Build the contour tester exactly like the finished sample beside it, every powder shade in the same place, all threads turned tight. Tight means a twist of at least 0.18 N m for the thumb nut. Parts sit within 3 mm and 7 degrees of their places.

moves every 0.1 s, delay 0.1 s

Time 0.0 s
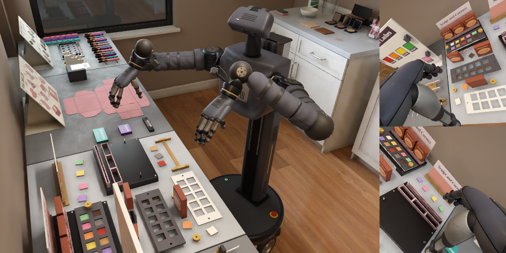C534 R439679558500600500424500435096t515488623i521606624m504606625r487607622l472604602e449674641 L520668487500600500576500565096t515512623i521394624m504394625r487393622l472396602e608658481

hold
R500497500 L500497500
R500491500e500491500 L500491500e500491500
R500483500e500483500 L500483501e500483500
R501477501e500478500 L501477501e499479500
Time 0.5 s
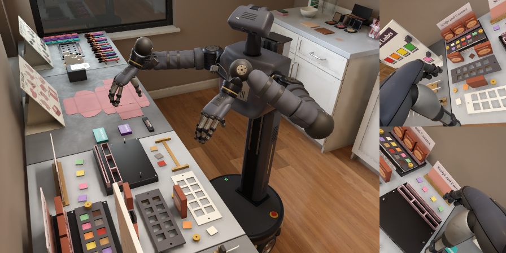C534 R439676557500600500424500435096t515488623i521606624m504606625r487607622l472604602e449672641 L520665486500600500576500565096t515512623i521394624m504394625r487393622l472396602e607656481

R501475501e500477499 L501475501e499478500
R500475500e500477499 L500476500e499477500
R500478500e500478500 L500478499e500478500
R500480500e500479500 L500480500e500479500
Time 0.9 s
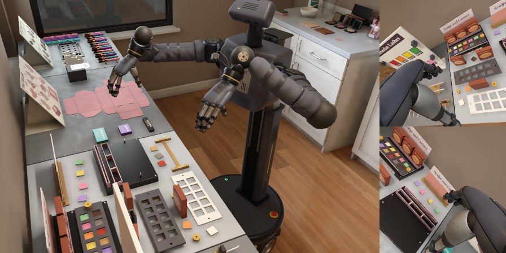C534 R439665558500600500424500435096t515488623i521606624m504606625r487607622l472604602e449662641 L520654487500600500576500565096t515512623i521394624m504394625r487393622l472396602e607646481

R500482500e500481501 L500482500e501480500
R500487500e500484502 L500487500e502483500
hold
hold
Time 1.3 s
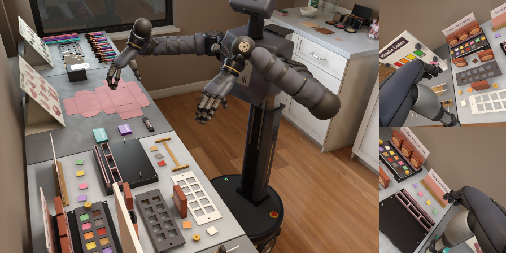C534 R440658558500600500424500435096t515488623i521606624m504606625r487607622l472604602e449653641 L520648487500600500576500565096t515512623i521394624m504394625r487393622l472396602e607637481

hold
hold
hold
hold
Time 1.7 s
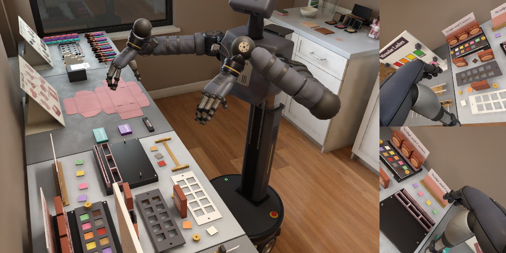C534 R439658557500600500424500435096t515488623i521606624m504606625r487607622l472604602e449653641 L520648486500600500576500565096t515512623i521394624m504394625r487393622l472396602e608637481

Li499500500m500508500r500503501
Li497500500m500530494r500525500l501510505
Li495500500m501552474r501555484l504540505
Lm502549454r502557458l507562483
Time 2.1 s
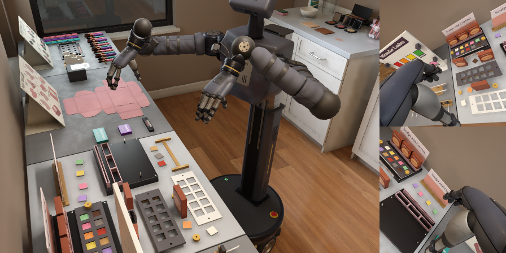C534 R439658558500600500424500435096t515488623i521606624m504606625r487607622l472604602e449653641 L520648486500600500576500565096t515512623i520394624m504407624r487402623l472398604e607637481

Li497500500m502527459r502535448l506549456
Lm501508477r501510464l503521457
Ll500501479
Ll500500495
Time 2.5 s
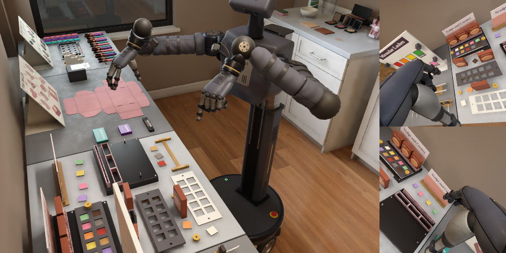C534 R439658558500600500424500435096t515488623i521606624m504606625r487607622l472604602e449653641 L520648487500600500576500565072t515512623i515395624m506456575r490460568l479462565e607637481

L500501500t500495501i500509501l500500496
L498508502500501500500t500488501i500516500
L497519503500502500500t500487501i500515496
L496534504500503500500t500489498i500514487
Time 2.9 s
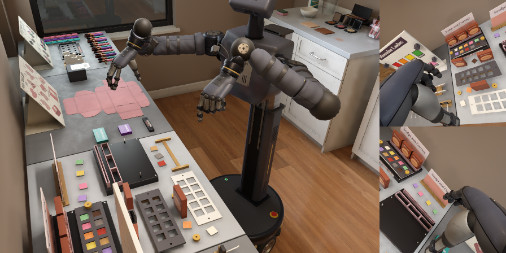C534 R439658558500600500424500435096t515488623i521606624m504606625r487607622l472604602e449653641 L520650487500600500577500564056t515503624i515409624m506456575r490460567l478461560e608638481

L494547505500504500500t500490492i501512484
L494552505500504500500t500487483i501510488
L494552505500504500500t500490485i501509495e509519499
L494552505500504500500t500489490i501510499
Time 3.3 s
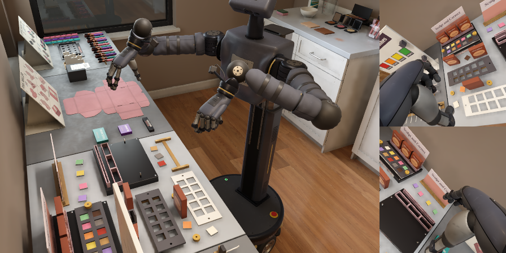C534 R439658557500600500424500435096t515488623i521606624m504606625r487607622l472604602e449653641 L517671489500600500580500559031t516487612i516425608m506456575r490460567l478461560e610646480

L494552505500504501500t501490497i501512500
L494552506500505501500t502489499i501505500
L495552505500505500500t502491500i501505500
L495552505500504500500t501494500
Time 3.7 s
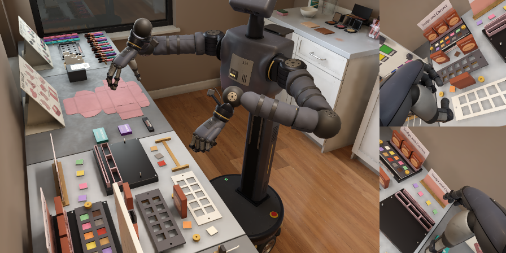C534 R439658558500600500424500435096t515488623i521606624m504606625r487607622l472604602e449653641 L515694491500600500584500554014t517474607i518435608m506456574r490460567l478461560e612655481

L494552505500504500500i500501500e497519502
L494552505500504501500t500499498i501507497m500500498r500500498l501499498e498517502
L494551505500504501500t499500500i500501500m500500499r500500499l501500500
L494551505500504500500t500499499i500502499
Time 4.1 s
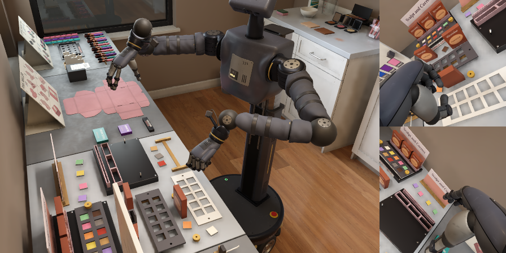C534 R439658558500600500424500435096t515488623i521606624m504606625r487607622l472604602e449653641 L512718494500600500588500548006t518470606i519441606m506456573r490460566l479461559e611664481

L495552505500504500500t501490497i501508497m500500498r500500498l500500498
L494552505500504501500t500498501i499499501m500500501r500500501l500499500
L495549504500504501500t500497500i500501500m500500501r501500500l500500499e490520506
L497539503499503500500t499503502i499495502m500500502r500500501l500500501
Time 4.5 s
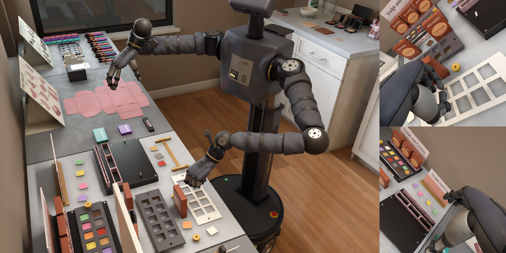C534 R439658558500600500424500435096t515488623i521606624m504606625r487607622l472604602e449653641 L509741496500600500591500542000t518465605i519443606m506457573r490460565l479461559e608674484

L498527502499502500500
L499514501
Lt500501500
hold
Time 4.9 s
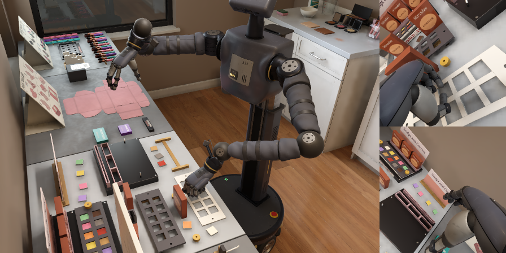C534 R439658557500600500424500435096t515488623i521606624m504606625r487607622l472604602e449653641 L508751497500600500592500540004t517467606i518440607m506457574r490460566l478461559e606679485

hold
hold
L502499500
L509494499
L517491499
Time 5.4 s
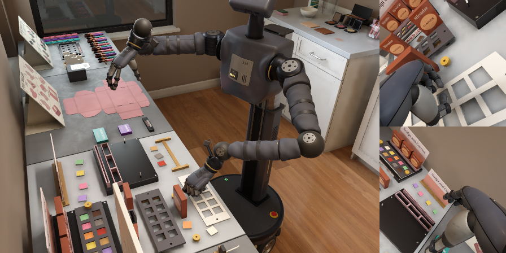C534 R439658558500600500424500435096t515488623i521606624m504606625r487607622l472604602e449653641 L509751496500600500592500540004t517467606i518439608m506457574r490460566l478461559e606679485

L518497499
L515506499
L509507499
hold
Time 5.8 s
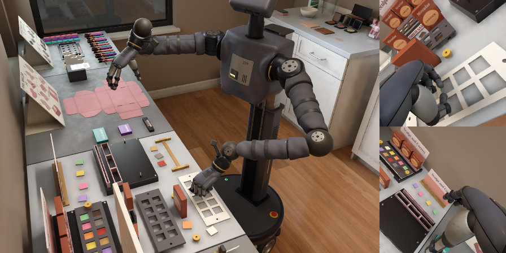C534 R440658558500600500424500435096t515488623i521606624m504606625r487607622l472604602e449653641 L516750496500600500592500540004t517467606i518439608m506457574r490460566l478461559e613678485

hold
hold
L499506500500499501500
L499513499
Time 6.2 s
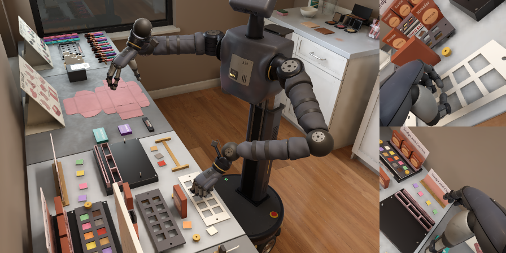C534 R439658558500600500424500435096t515488623i521606624m504606625r487607622l472604602e449653641 L516751496500600500592500540004t517467606i518439608m506457574r490460566l478461559e614678485

L500514499
L500511500
L500506501
hold
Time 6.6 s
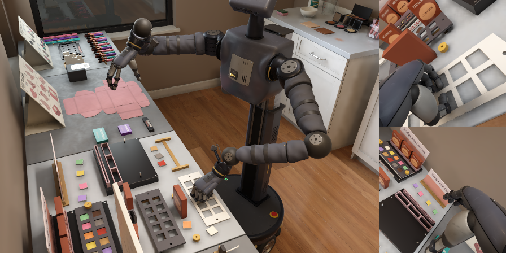C534 R439658557500600500424500435096t515488623i521606624m504606625r487607622l472604602e449653641 L516756496499600500591501541004t517467606i518439608m506457574r490460566l478461559e613681486

L500500500
hold
Lt500496500i500504500
Lt500495500
Li500505500
Lt500501499i500501499
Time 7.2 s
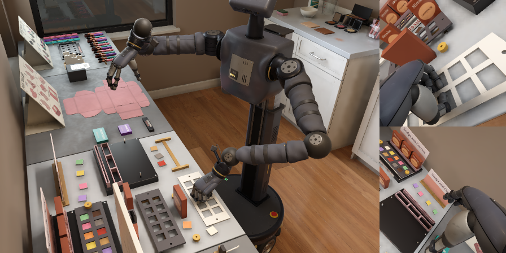C534 R439658558500600500424500435096t515488623i521606624m504606625r487607622l472604602e449653641 L516757496499600500591501541000t517464606i518442608m506457574r490460566l478461559e613681486

Lt501499498i501504498m500500499r500500499l501500499
Lt501495496i501506496m500500497r500500497l501500497
Lt501493497i501506497m500500497
Lt501493497i502507497m500500497r500500497l501500497
Lm500500497r500500497
